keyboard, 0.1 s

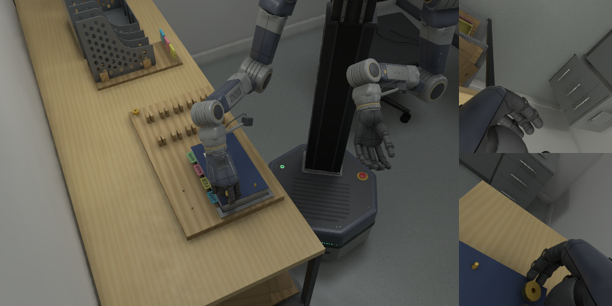R -35 1001 731, -1 100 0, 33 0 -94, 30, tips 15 24 124, 24 69 125, 7 70 125, -9 40 62, -22 40 57. L 371 863 722, 16 -2 -99, 6 -100 3, 30, tips 15 -24 124, 21 -69 126, 4 -69 125, -13 -70 122, -28 -72 109. Base. Camera 1843, -3 75 66, 100 3 0

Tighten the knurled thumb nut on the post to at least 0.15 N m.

R> a1 s1 q12 thumb 0 -1 1
